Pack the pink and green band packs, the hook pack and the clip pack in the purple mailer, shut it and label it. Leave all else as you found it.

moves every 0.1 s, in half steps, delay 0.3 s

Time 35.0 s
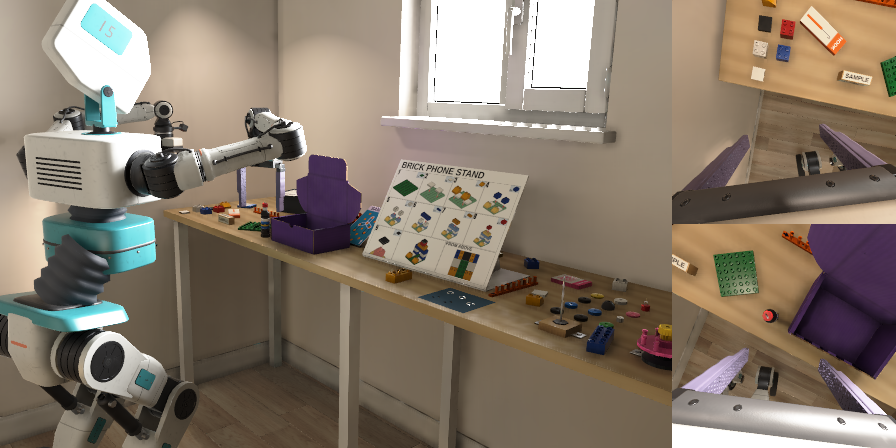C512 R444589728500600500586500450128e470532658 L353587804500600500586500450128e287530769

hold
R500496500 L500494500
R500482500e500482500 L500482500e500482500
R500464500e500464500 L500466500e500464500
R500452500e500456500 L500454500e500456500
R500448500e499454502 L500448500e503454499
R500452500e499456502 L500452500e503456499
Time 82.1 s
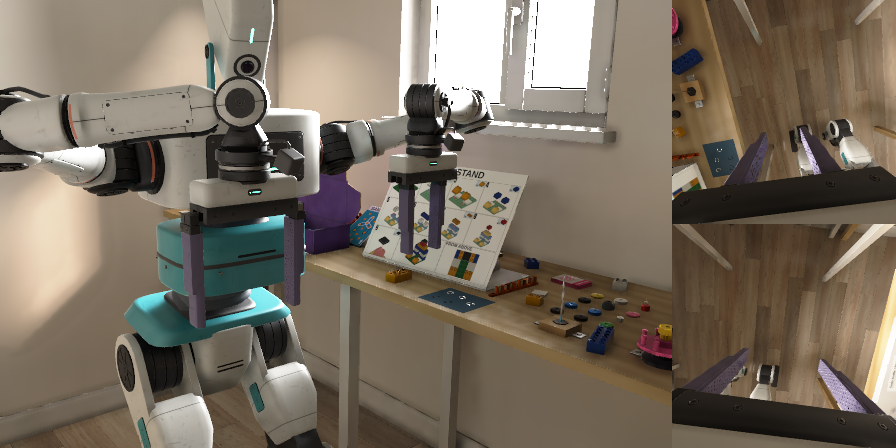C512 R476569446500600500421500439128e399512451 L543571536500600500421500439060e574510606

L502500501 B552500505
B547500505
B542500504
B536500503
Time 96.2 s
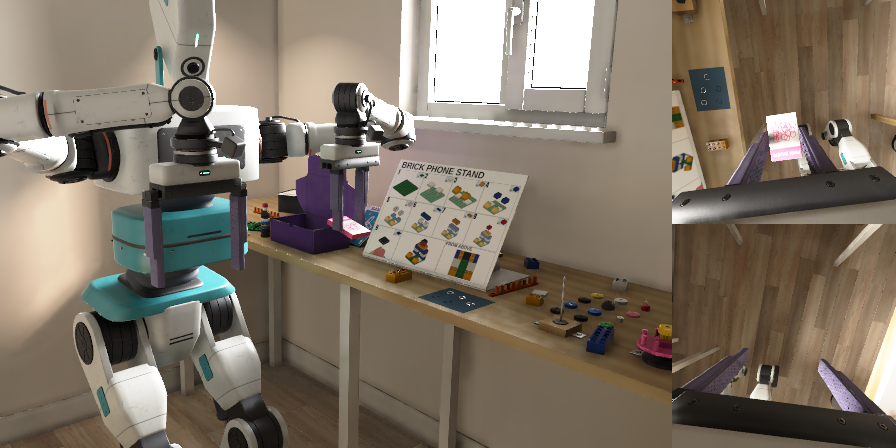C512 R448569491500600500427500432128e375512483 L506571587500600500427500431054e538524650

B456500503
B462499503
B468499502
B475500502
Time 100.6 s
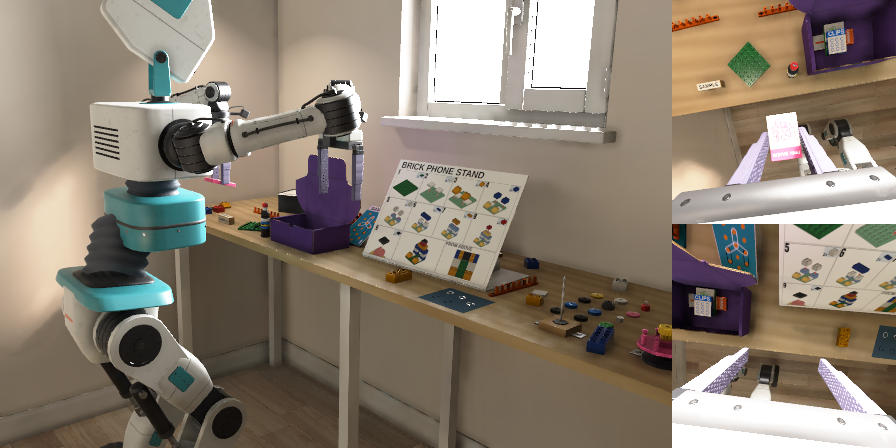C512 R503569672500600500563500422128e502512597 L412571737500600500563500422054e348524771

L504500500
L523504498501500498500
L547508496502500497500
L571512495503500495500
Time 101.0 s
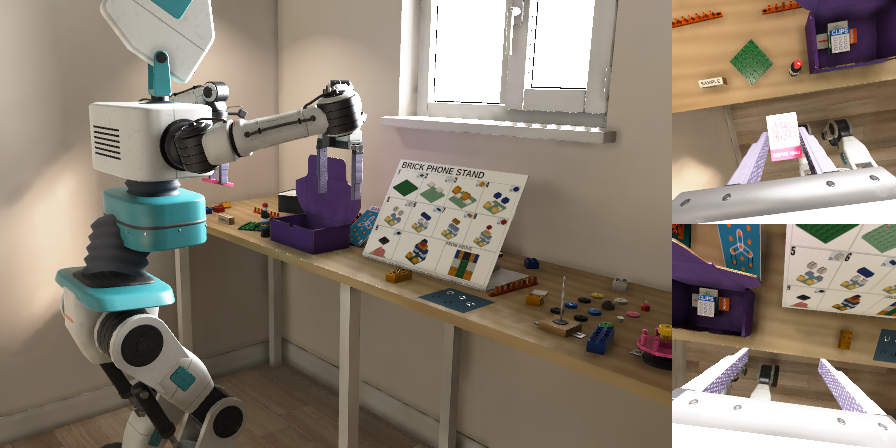C512 R503569672500600500563500422128e503512598 L411571737500600500564500423054e348524771

L588516495504502493500
L593518494505502492500
L596516494508500491500
L597516492508500491500
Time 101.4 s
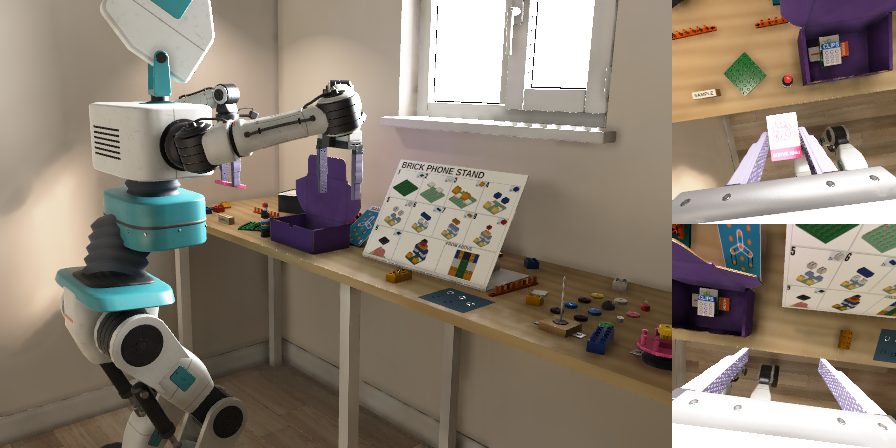C512 R503569672500600500563500422128e503512598 L423573736502600502563500423054e356524771

L597520492506500490500
L599520493507500488500
L599520493509498489500e567496471
L598520490509498489500
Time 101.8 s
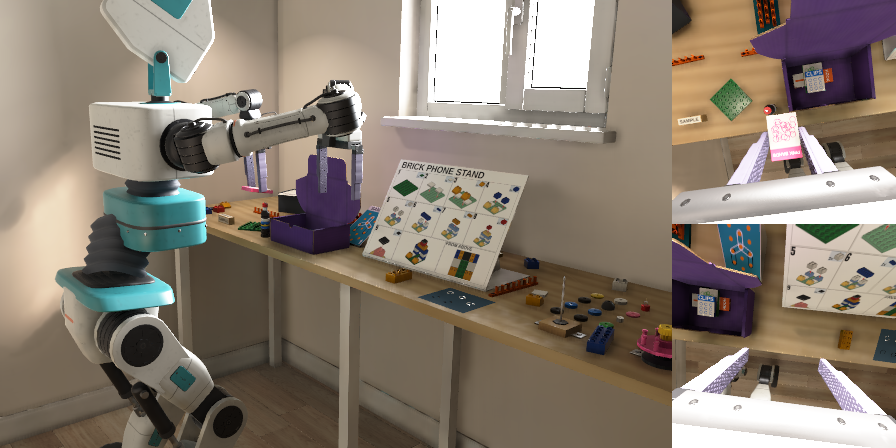C512 R503569672500600500563500422128e503512598 L444577735508599506563500422054e373525768

L595522491509500489500
L587530493507500488500
L574538494506500490500
L546542498504500493500
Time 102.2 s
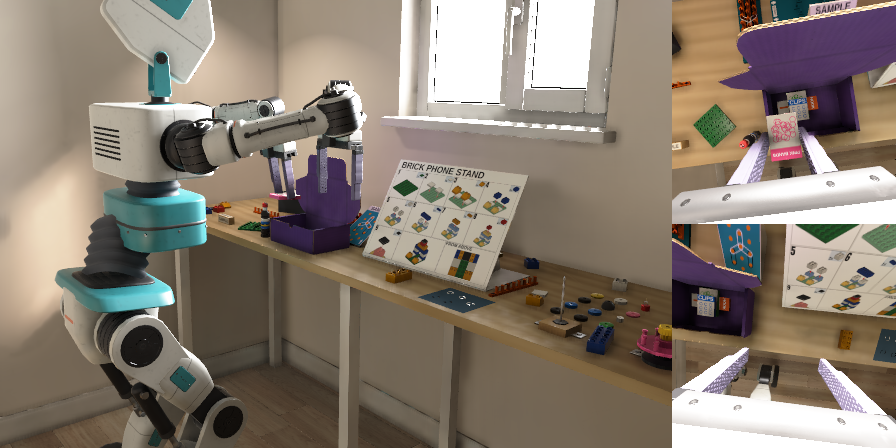C512 R503569672500600500563500422128e503512598 L467582733515598513564501423054e392526760

L519540500
R499500502 L504524500
hold
hold
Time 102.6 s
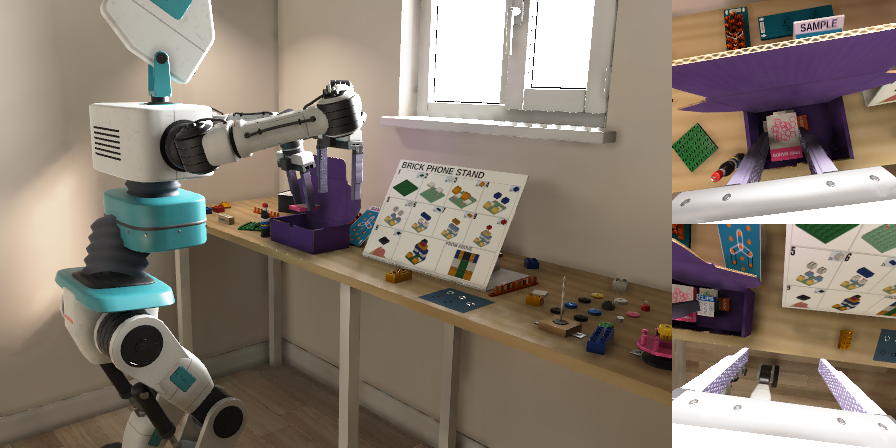C512 R503569672500600500563500422128e503512598 L478590732519597516564501423054e398529756

hold
L500524500
L500546500
L500554500
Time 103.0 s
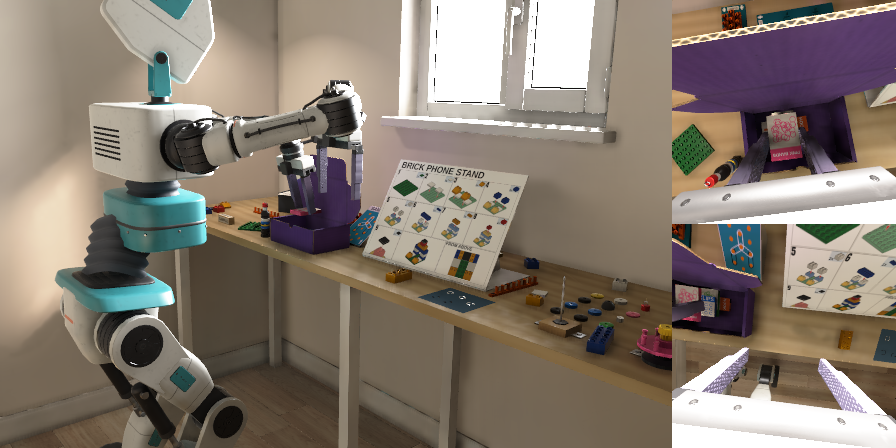C512 R503569673500600500563500422128e503512598 L478592732520597516564500423054e398531756

L500550500
L500540500e501512498
L498528499
L500512500
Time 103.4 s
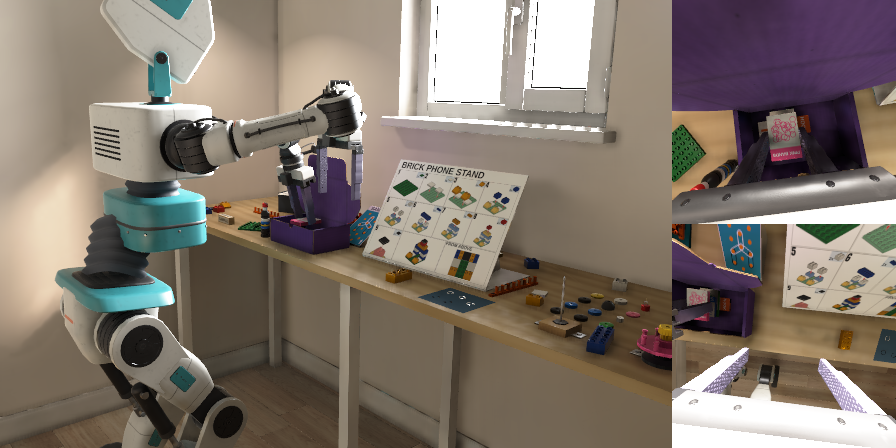C512 R503569673500600500563500422128e503512598 L478603732520597516564500423054e398537755

hold
hold
R500500500500500500460 L500500500500500500511
R500500500500500500460
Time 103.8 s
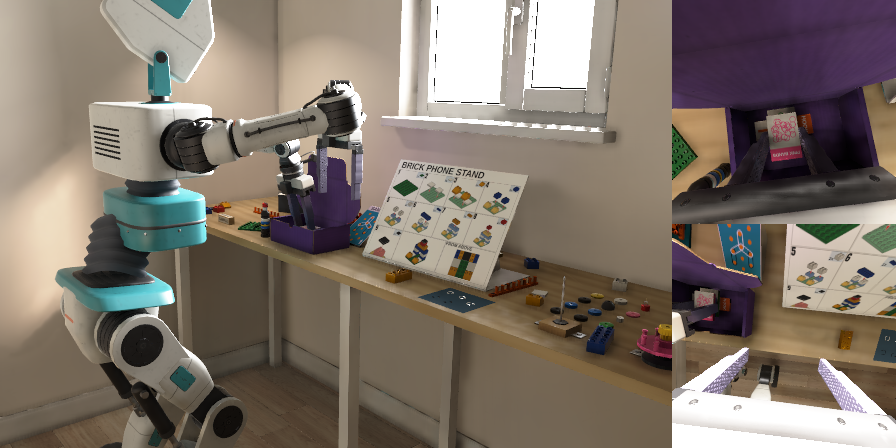C512 R503569673500600500563500422128e503512598 L478606732520597516564500423054e398538755

R500500500500500500460
R500500500500500500460
R500500500500500500460
R500500500500500500462
hold
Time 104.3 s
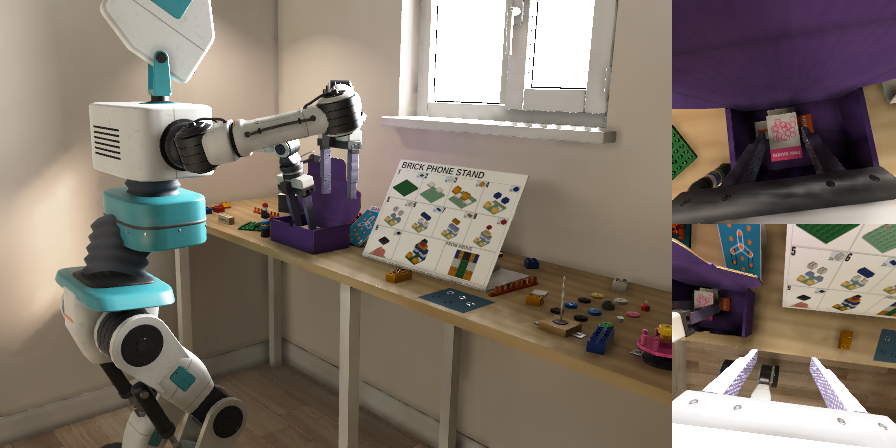C512 R503569673500600500563500422088e503512598 L478606732520597516564500423065e398538755

hold
hold
hold
R501498506500508500500 L500486500
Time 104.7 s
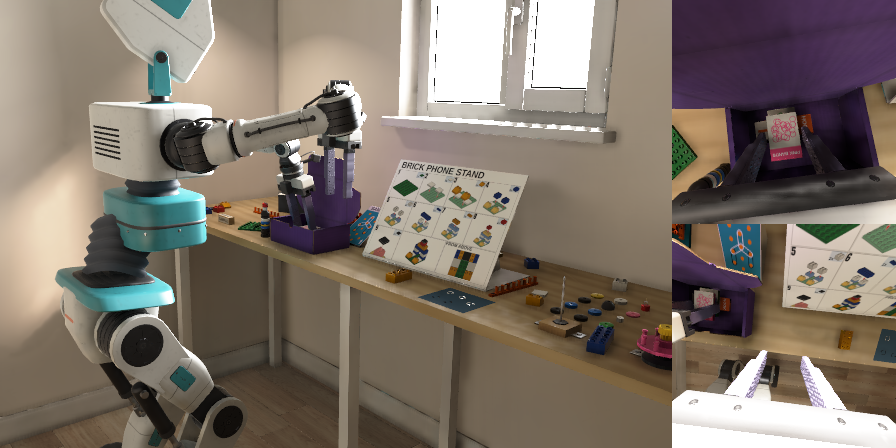C512 R503569673500600500563500422052e503512598 L478606732520597516564500423065e398538755

R507494516500520500500 L500462500
R511490528500534500500 L499438502
R513488536500546500500 L499424502
R513488539500554500500 L498420503500502500500
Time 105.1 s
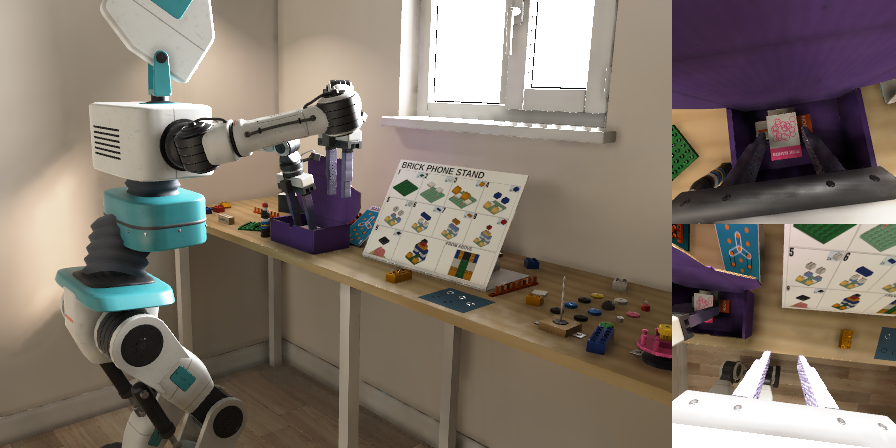C512 R503569674500600500560500420050e503512599 L478604732520597516564500423065e398537755

R514488542500554500500 L494422506501506503500
R516486543501554498500 L488434511500518507500
R516486543501554498500 L483452516499534513500e493468503
R516486543501554498500 L479466518498546518500
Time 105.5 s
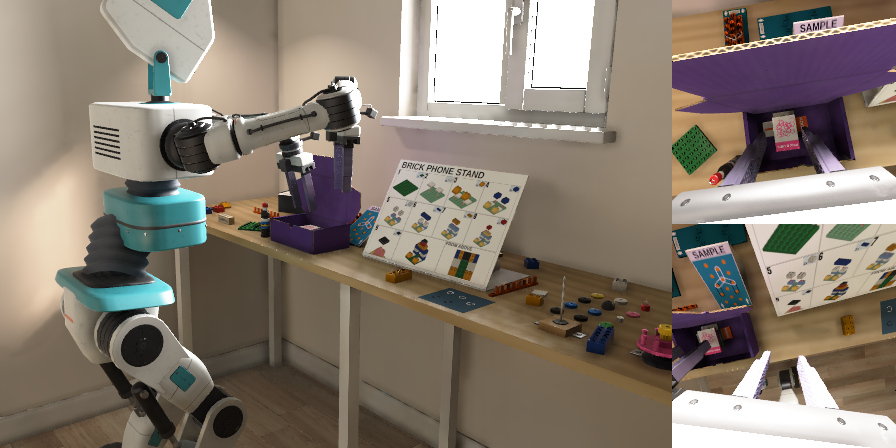C512 R506566683499600500523500403050e502510609 L477586733520597516562500422065e398528756

R516488543500554500500 L476470520500548519500
R514488542500554500500 L474468524500548519500
R514488542501554498500 L471466527498550518500
R514486542501554498500 L472464530499550516500
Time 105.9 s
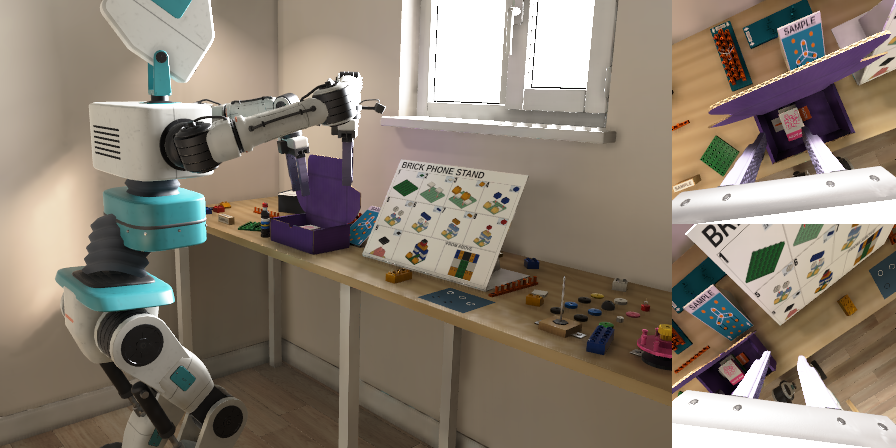C512 R510563692500600500482499402050e499507619 L473577737512599511535506407065e396523757

R514486542501554498500 L473460535499550513500
R515490540501552498500 L477460540500550512500
R515496540501550498500 L484466542498552511500e494472499
R512510538500538500500 L492472540497552508500e496464495
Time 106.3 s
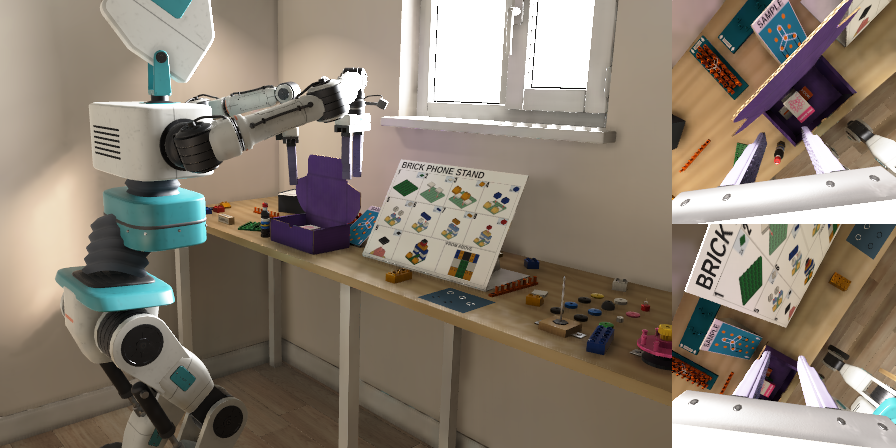C512 R513560701500600500444500417050e495506630 L467568743504600507497507400065e394519758

R510524537500518500500 L500476542497552505500e499474494
R506526528 L506480544497552505500e508486491
R503514514 L513486543496552502500
L517490541496550500500
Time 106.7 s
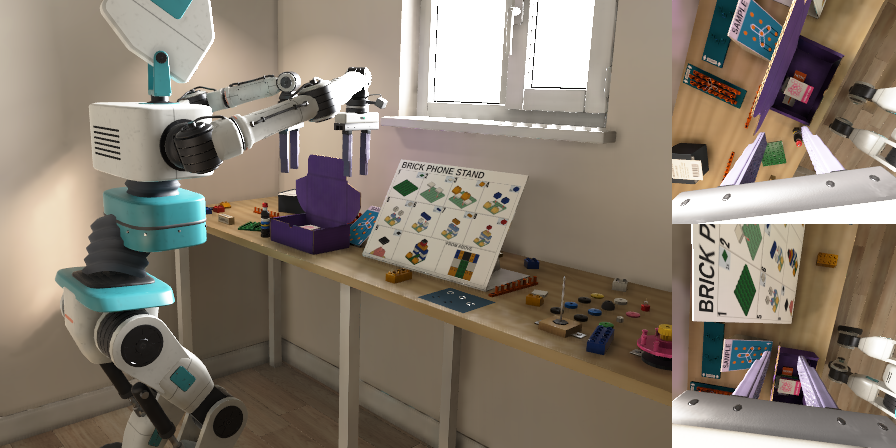C512 R515561708499600499423499436050e491507638 L465562751500600504464504407065e393514757

L517496537497548498500
L522510530498536499500
L527524517500518500500
L524526508
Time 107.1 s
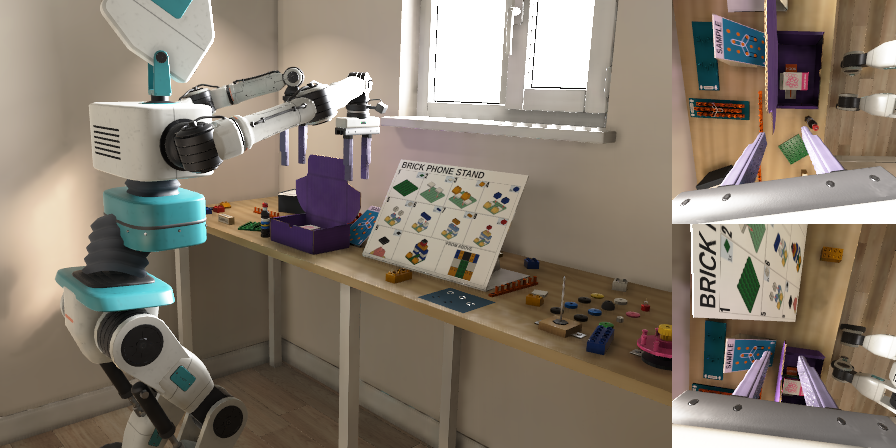C512 R516564711500600500423500436050e489509642 L468559761500600500428500430065e396513754

hold
L502502501
hold
hold
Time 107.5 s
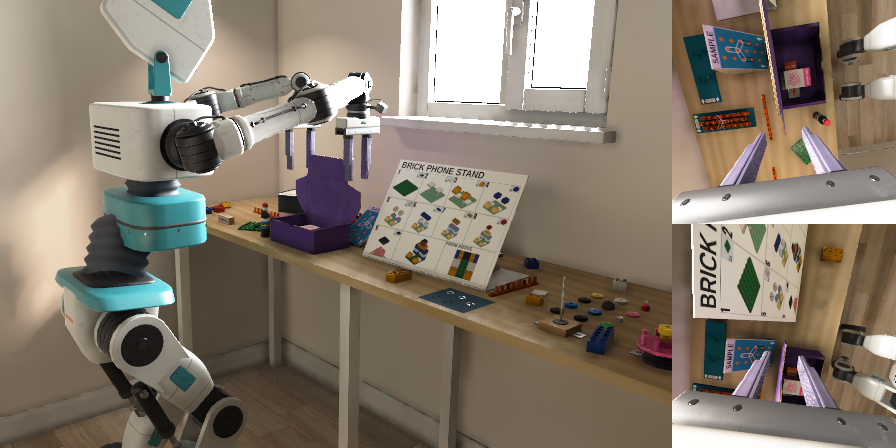C512 R516564711500600500423500436050e489509642 L472564764499600499423499436065e401514752

R500518500500500500469 L500518500501500498460
R500538500 L500536500501500498460
R500550500 L500548500500500500460
R500550500e509514494 L500550500
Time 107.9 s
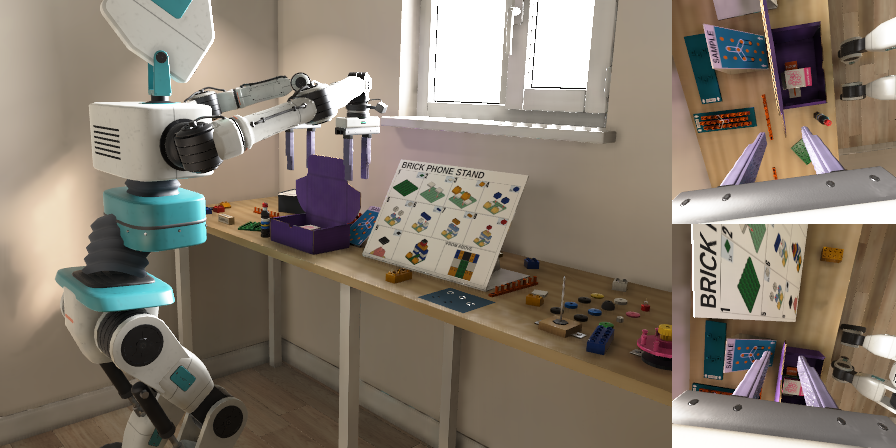C512 R516565711500600500423500436050e489509642 L472565764500600500423500436065e400515752

R500542500 L499544502500500500469
R499532502 L499534502
R500520500 L500520500
hold
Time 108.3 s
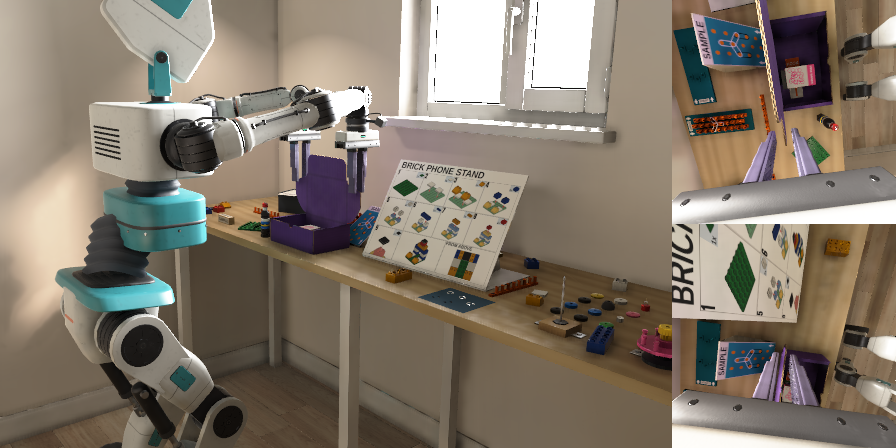C512 R516574711500600499423500436019e491512641 L472574764500600500423500436025e399520754

hold
hold
hold
hold
R500500500500500500496 L500500500500500500496
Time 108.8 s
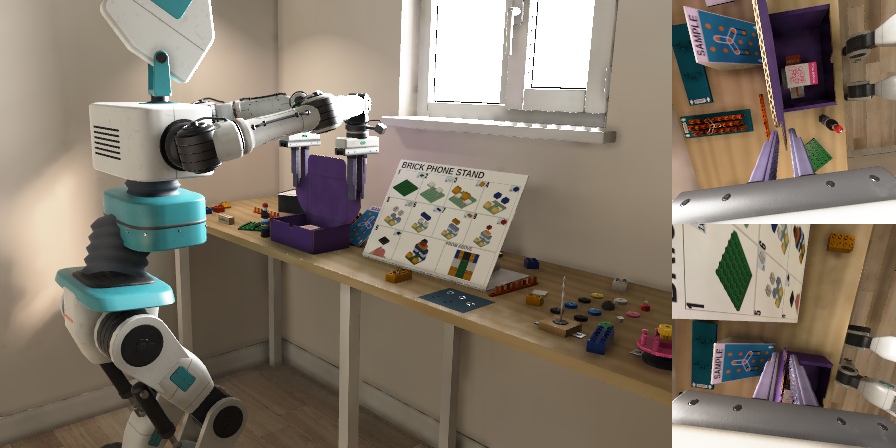C512 R516578711500600500423500436019e492514640 L472578764500600500423500436019e398522755

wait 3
R500500500500500500496 L500500500500500500496
hold
R500500500500500500497 L500500500500500500497
hold
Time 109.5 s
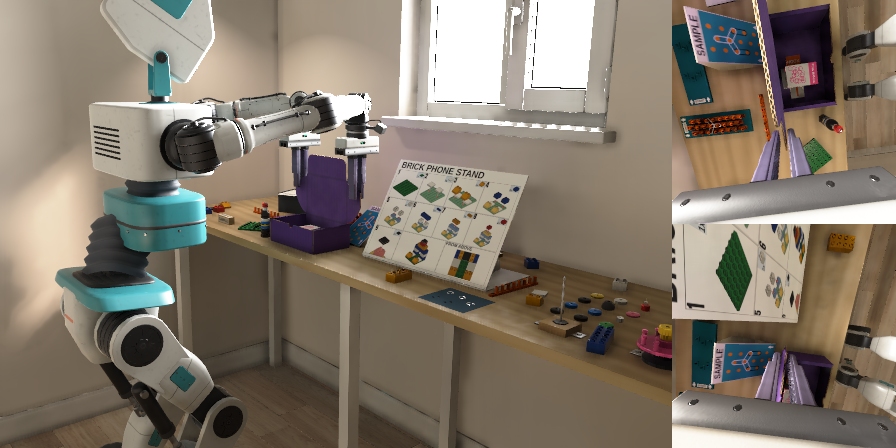C512 R516578711500600500423500436015e492514640 L472578764500600500423500436015e398522755

R500500500500500500497 L500500500500500500497
hold
hold
hold
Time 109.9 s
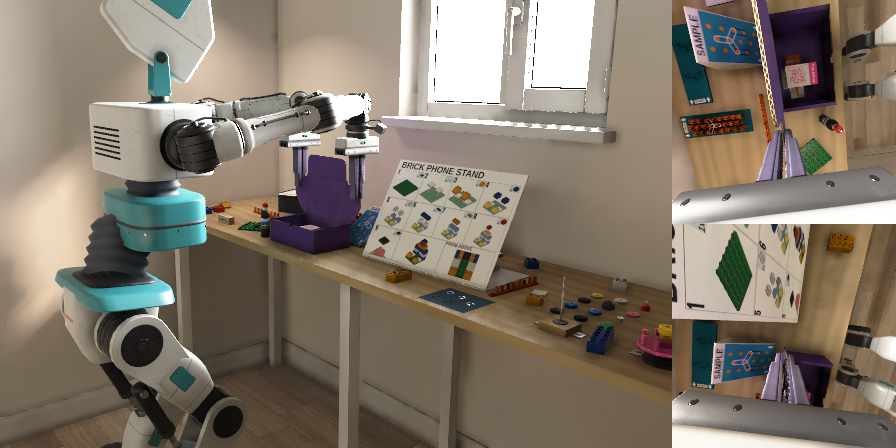C512 R516578711500600500423500436006e492514640 L472578764500600500423500436006e398522755

R498500499500506500500 L499500497500496500500e497492501
R497500498500514500500 L498500496500486500506
R493500496500522500500 L494500494500478500500
R490500496500530500500 L494500491500470500500
R489500495500534500500 L492500490500466500500
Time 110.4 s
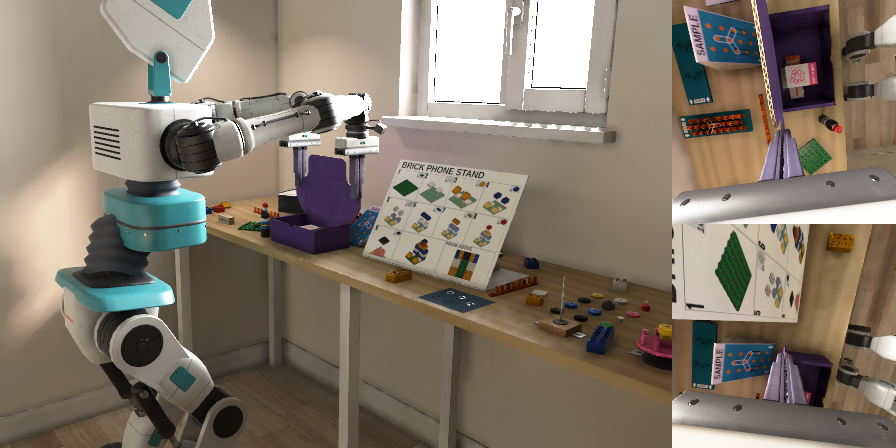C512 R515578711500600500421500438002e492514640 L472578764500600500425500434002e398521755

R487500494500534500500 L493500489500464500500
R486500496500536500500 L495500490500464500500
R488500497500536500500 L496500488500464500500
R488500497500536500500 L496500488500464500500
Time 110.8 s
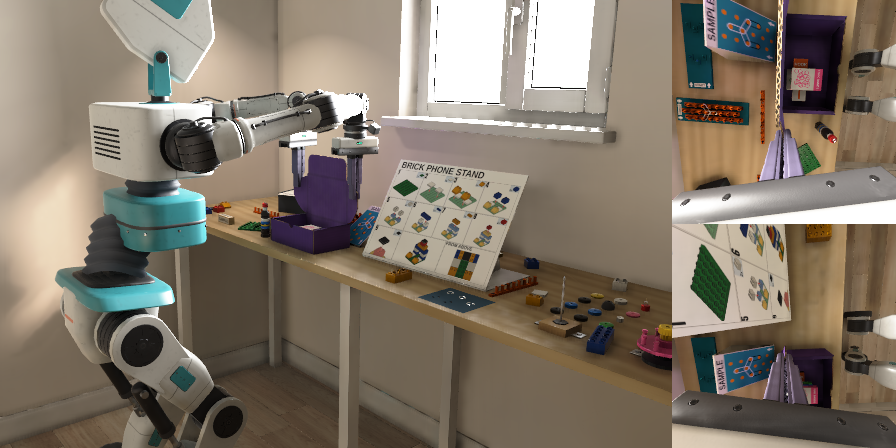C512 R514578710500600500409500457002e493513637 L470578762500600500442500419002e396522757

R487500499500536500500 L497500486500464500500
R487500499499536502500 L497500486499464502500e496492500
R486500500499536502500 L498500487499464502500e498494499
R486500500500536500500 L498500487500464500500e497496501
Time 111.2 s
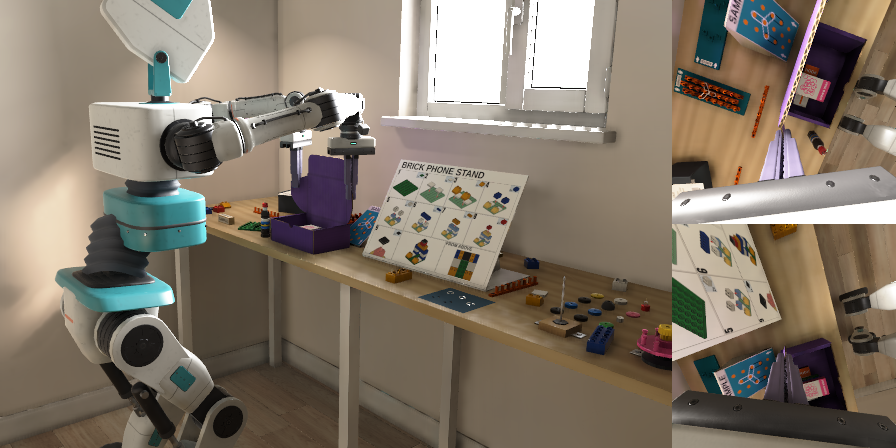C512 R511578709501600500401501483002e494512635 L469578760500600501466501406002e394522758

R487500502501536498500 L500500486501464498500e496500502
R486500503501536498500 L500500486501464498500
R486500503503536499500 L500500486501464498500
R485500502503536499500 L500500486499464497500
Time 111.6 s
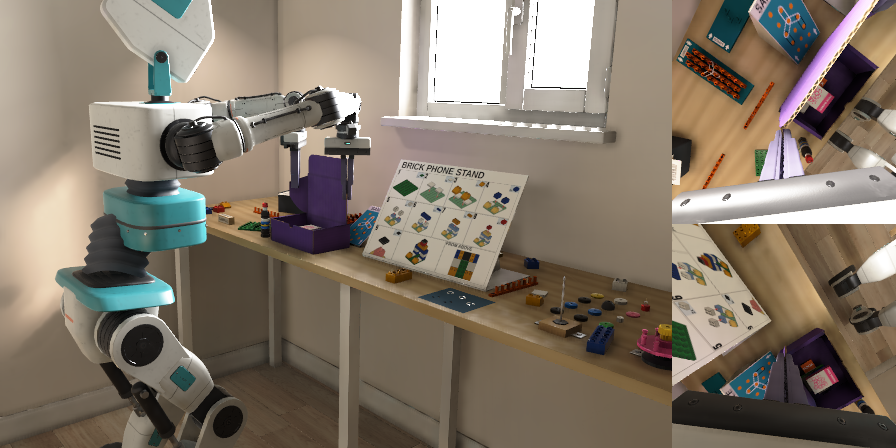C512 R509578709500600500400500507002e494511635 L468578757500600500490500401002e394521758

R485500502504536498500 L500502486500466496500
R485502505505536496500 L500502486503466495500
R486502503507534497500 L501502484503464495500
R485504502508534495500 L501504484503466492500
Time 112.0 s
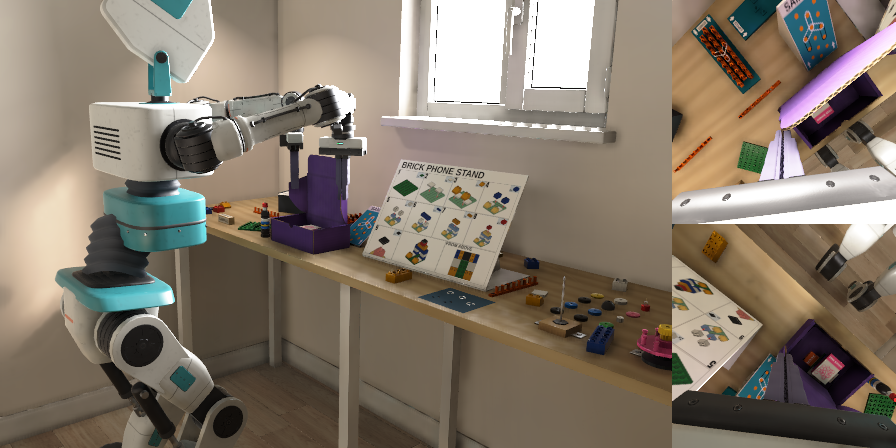C512 R505578709502600502407501538002e494509633 L468578754502600502520501402002e393522759

R485506502509534494500 L499506483505466489500e485496509
R483506501512532491500 L496506483507468485500
R482508498517528487500 L496510483509472482500
R482514496519522484500e502476471 L493514484514478478500
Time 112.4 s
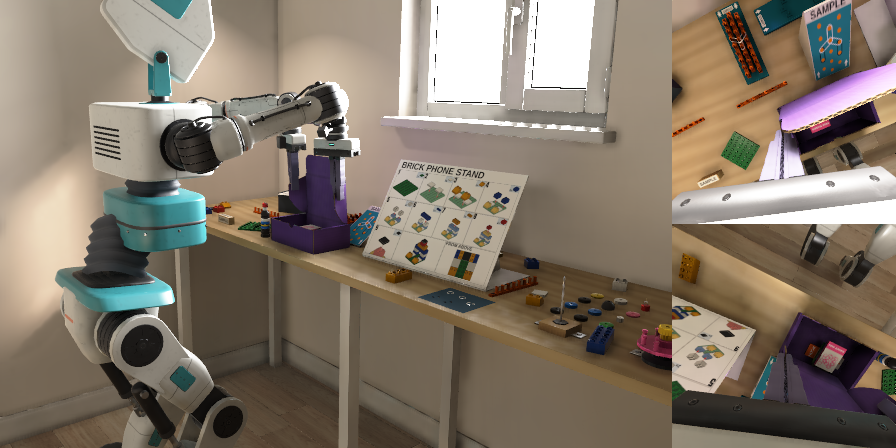C512 R502579710507600505420502561002e495507631 L468579751506600506545502411002e390522760

R483516494522516480500 L489516484516484475500
R482518491524512477500 L486518484517488473500
R481520488522508476500 L485520486520494472500
R484524488522504476500 L487524487521496473500
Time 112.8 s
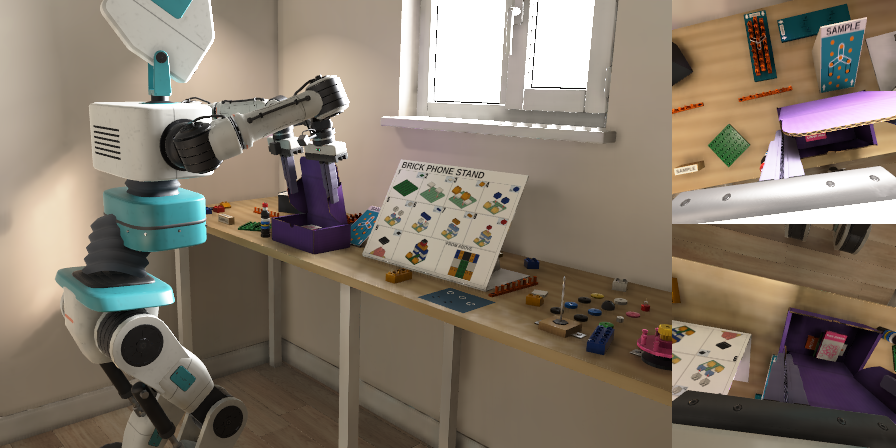C512 R498581709520597516434501575002e495502624 L467581747520597517562501421002e383523764

R487526487523502474500 L487526490521498473500
R489526488521500473500 L489526491523500474500e487514506
R489526491521500473500 L488526493523500474500
R493526493523500474500e501522529 L490526494523498474500
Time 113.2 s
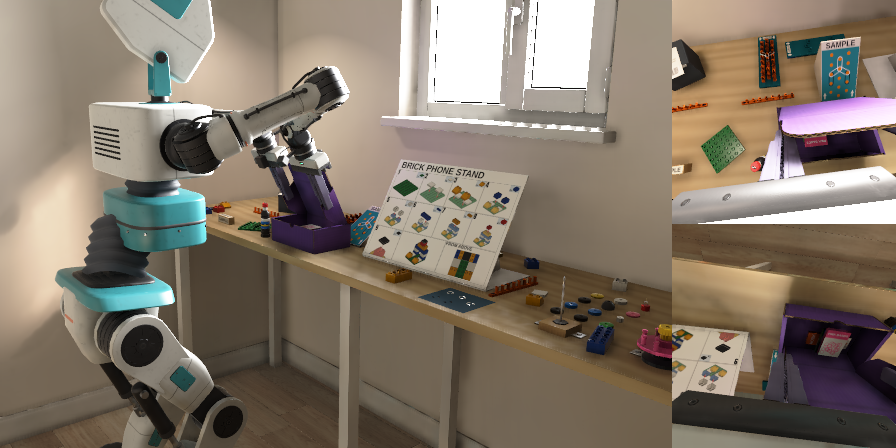C512 R495586707539586532437499578002e495499621 L464586744539586532565499424002e377527767

R494528494522500476500e501530536 L493526496521498473500
R495524497518500478506e500536538 L495522497518500478500
R495518497515500483500e501536529 L497516498515500483500
R497510498510500492500e498522518 L498510499508500491500
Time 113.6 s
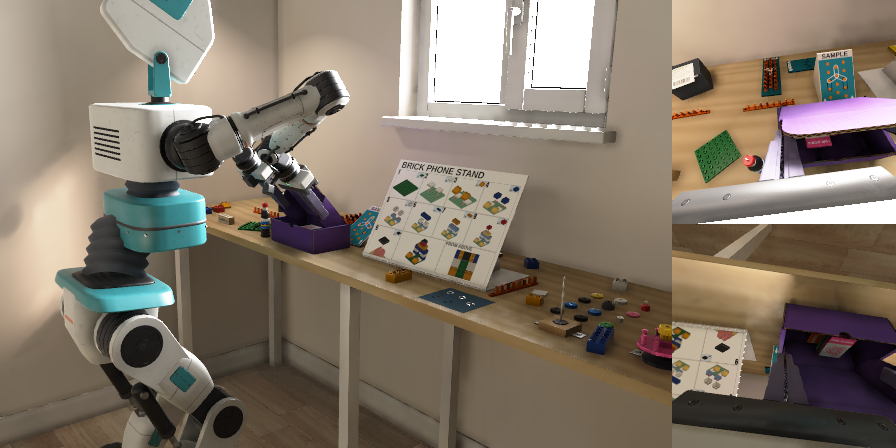C512 R493590705553572544437499577002e495502624 L462590742553572544565499424002e376530767

L501504498503500495500
R499502502 L502500501
R499500502500500500500
hold
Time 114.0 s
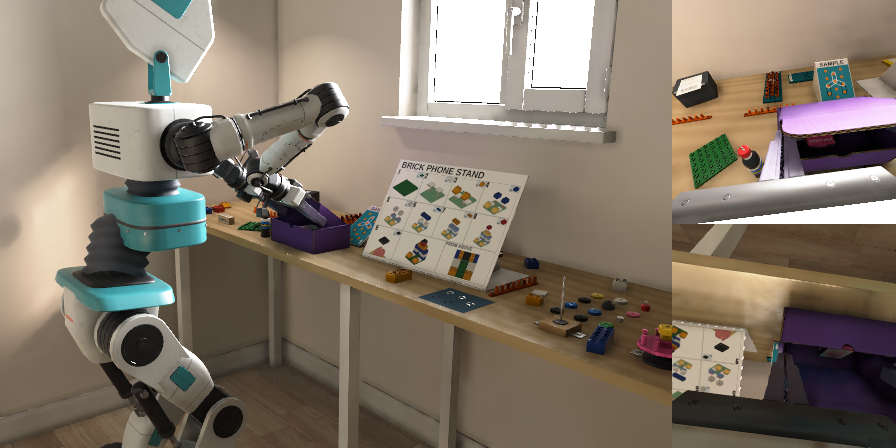C512 R492594704562559552437499577002e495509631 L461594741562559552564499424002e378536767

hold
L500500500500498500500
hold
R500500500
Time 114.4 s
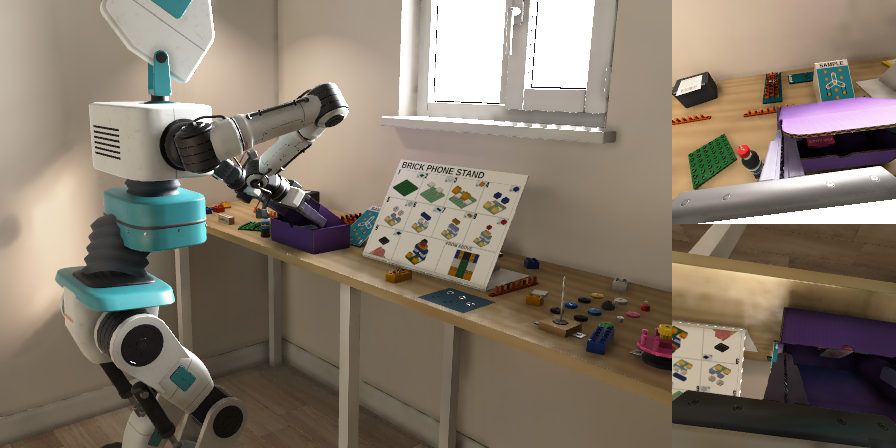C512 R492594704562559551437499578002e495509631 L461595741562559551564499423002e377536767

hold
L502500501500500500528
hold
L500500500
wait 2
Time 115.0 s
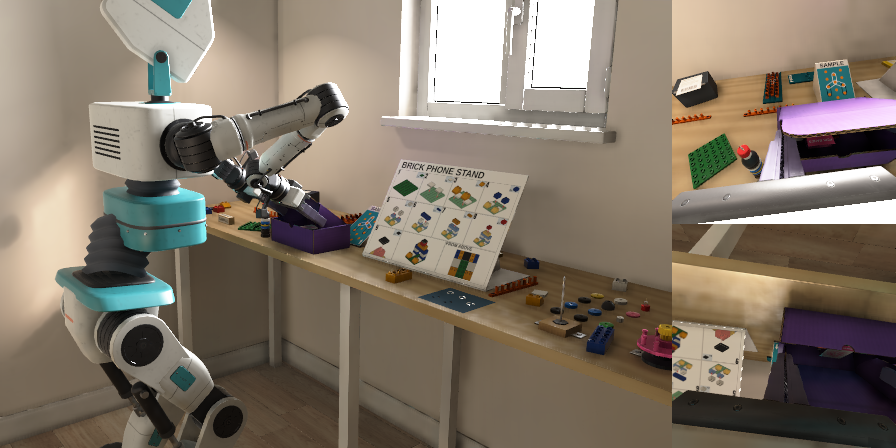C512 R492594704562559551437499578002e495509631 L461595741562559551565498424009e377536767

L500500500
L492492495497500505500
L477480484489500514500
L460466480484502523500
L446458485480504528500
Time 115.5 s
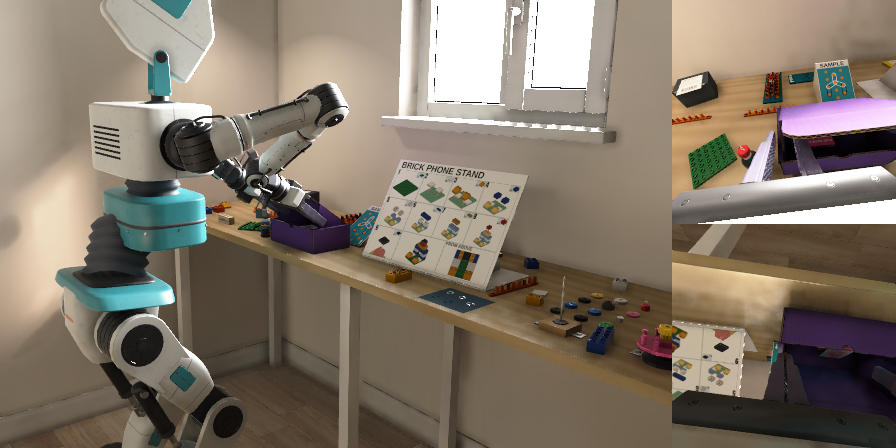C512 R492594704562559552437499577002e495509631 L461594741562559552565499424030e378536767

L439458504483510532500
L436462535488516530500
L435466556493520531500
L437468560494520529500
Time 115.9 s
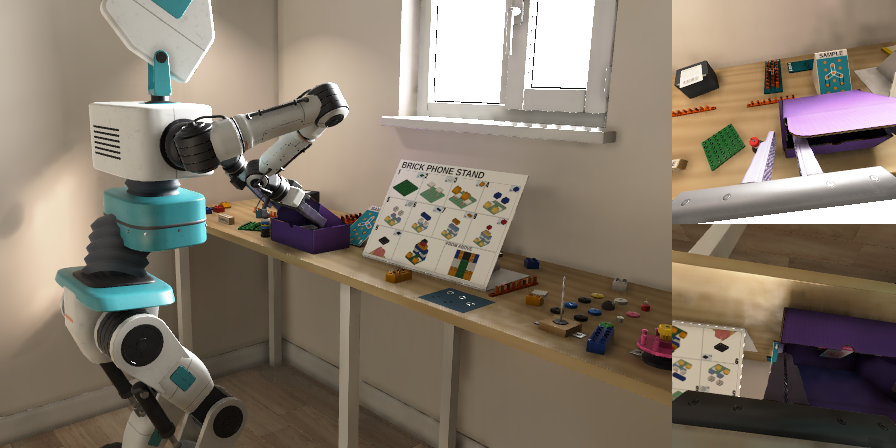C512 R492594704562559552437499577002e495509631 L453588738553573544564500423030e373529768

L448472553497518524500
L460478541498514518500
L474486526499508513500
L489494510
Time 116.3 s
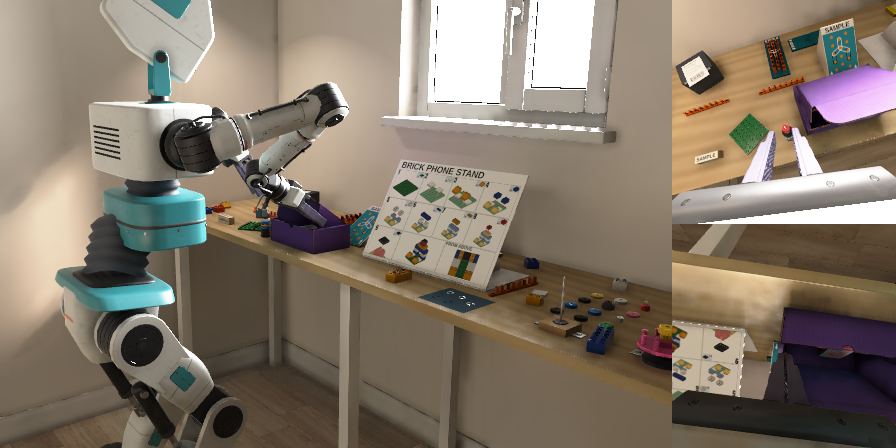C512 R492594704562559552437499577002e495509631 L439580748540586532552507415030e351523771

hold
hold
L511492502505512503540e511486497
L523484505509524508540
